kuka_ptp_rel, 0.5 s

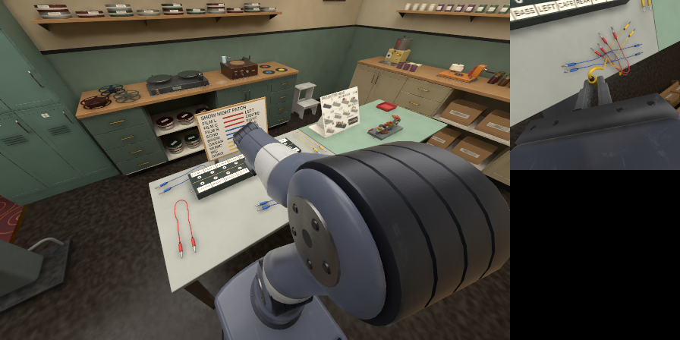R joints 14 -2 111 -29 55 2, 363 -167 321, 20 -46 -86, -9 -89 45, 13. Torso joints 584. Base. Head -31 45. Camera 9 111 762, 60 -37 -71, -52 -85 0

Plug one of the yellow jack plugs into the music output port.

PTP_REL {A1 -21.61, A2 11.16, A3 3.33, A4 -8.03, A5 0.01, A6 13.11}
GRIP(0.4)
